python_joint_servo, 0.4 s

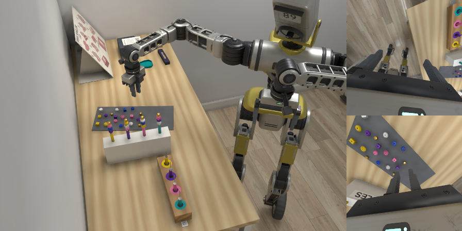R joints 93 122 -94 93 89 -89 -101, 151 -638 143, 0 2 -100, -95 31 0, 24. L joints 116 7 -89 81 -65 98 -104, 402 -33 340, 0 0 -100, 0 -100 0, 110. Torso joints 464. Base. Camera 1224 -125 1113, -69 -21 -69, -28 96 -2
right.servo_j([1.621, 2.134, -1.638, 1.627, 1.559, -1.552, -1.760])
right.gripper.move(0.024)
left.servo_j([2.028, 0.123, -1.548, 1.416, -1.131, 1.712, -1.811])
left.gripper.move(0.110)
torso.move(0.464)
base.move(0.000, 0.000, 0.000)

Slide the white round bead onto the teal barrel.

right.servo_j([1.713, 1.884, -1.929, 1.048, 1.651, -1.356, -2.092])
left.servo_j([2.025, 0.125, -1.550, 1.421, -1.134, 1.708, -1.810])
torso.move(0.466)
